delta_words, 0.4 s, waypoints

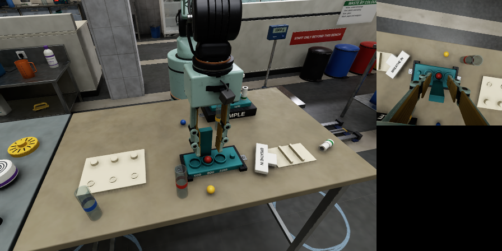R 50 410 429, 0 100 0, -97 0 -22, 56. Base. Camera 1369, -2 61 79, 100 2 0

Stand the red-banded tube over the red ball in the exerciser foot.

R left 42 up 60 near 52 ccw 12 open 4 B500500500
